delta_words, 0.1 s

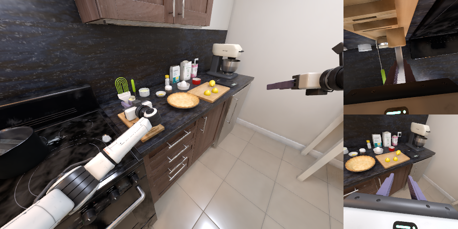R 472 193 494, -5 47 88, 100 0 6, 50. L -255 313 560, -69 14 71, -72 0 -70, 19. Base. Head -6 35. Camera 432, 0 57 82, 100 0 0

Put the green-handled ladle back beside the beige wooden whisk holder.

R right 0 L left 1 down 7 tipaway 0 close 19 B500500500
